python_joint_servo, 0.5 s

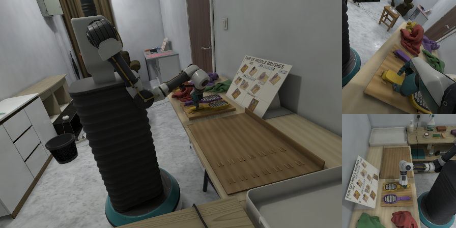R joints 15 2 95 38 -98 -70, 440 -143 54, 1 -1 -100, 20 98 -1, 14, tips 15 27 124, 15 66 125, 7 45 63, -10 42 56, -22 41 51. Torso joints 413. Base. Camera -29 -1102 525, 27 86 -42, 92 -36 -14
arm.servo_j([0.258, 0.039, 1.659, 0.663, -1.713, -1.217])
arm.gripper.move(0.014)
arm.move_thumb(0.015, 0.027, 0.124)
arm.move_index(0.015, 0.066, 0.125)
arm.move_middle(0.007, 0.045, 0.063)
arm.move_ring(-0.010, 0.042, 0.056)
arm.move_little(-0.022, 0.041, 0.051)
torso.move(0.413)
base.move(0.000, 0.000, 0.000)

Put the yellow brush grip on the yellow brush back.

arm.servo_j([0.258, 0.037, 1.640, 0.660, -1.698, -1.228])
arm.gripper.move(0.000)
arm.move_thumb(0.017, 0.040, 0.121)
arm.move_index(0.017, 0.054, 0.121)
arm.move_ring(-0.010, 0.043, 0.056)
